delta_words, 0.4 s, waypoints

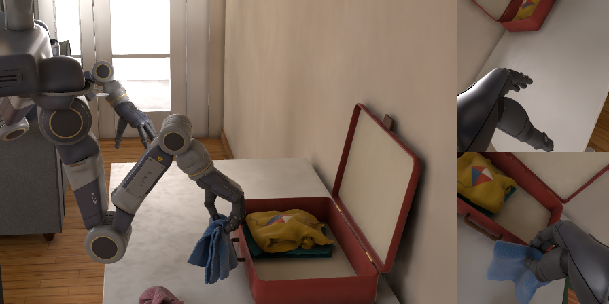R -1 695 1410, -7 100 -1, 99 7 13, 4, tips 17 42 122, 22 62 126, 3 61 126, -13 55 122, -27 55 109. L -263 736 1981, 0 100 0, -89 0 46, 96, tips 15 13 123, 21 -106 124, 4 -107 125, -13 -107 121, -28 -104 102. Base. Camera 858, 1 35 94, 100 -2 0

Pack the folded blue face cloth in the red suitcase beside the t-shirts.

R right 143 down 60 away 21 tipnear 1 tipleft 12 close 4t503530483i498478491m501487494r500498499l500500500 L right 0t500500500i500500500m500499500l501500500 B500500500
